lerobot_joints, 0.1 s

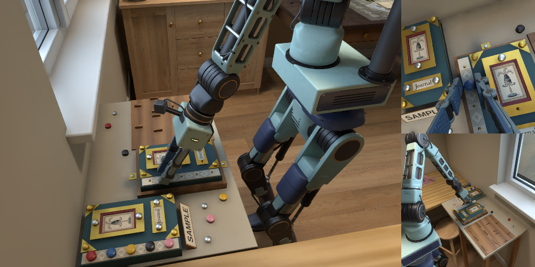R joints -52 41 -23 124 14 -5 25, 488 200 64, 45 -1 -89, -3 -100 0, 27. Torso joints 406. Base. Camera 508 729 632, -16 -75 -65, -98 21 0
{"j1.pos": -52.0, "j2.pos": 41.2, "j3.pos": -23.3, "j4.pos": 124.0, "j5.pos": 13.8, "j6.pos": -4.6, "j7.pos": 24.7, "grip.pos": 19, "t1.pos": 406.5, "forward.pos": 0.0, "left.pos": 0.0, "turn_left.pos": 0.0}

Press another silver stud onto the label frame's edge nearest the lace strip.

{"j1.pos": -53.8, "j2.pos": 40.0, "j3.pos": -24.9, "j4.pos": 124.1, "j5.pos": 14.0, "j6.pos": -3.0, "j7.pos": 24.5, "grip.pos": 19, "t1.pos": 406.8, "forward.pos": -0.1, "left.pos": 0.0, "turn_left.pos": 0.0}
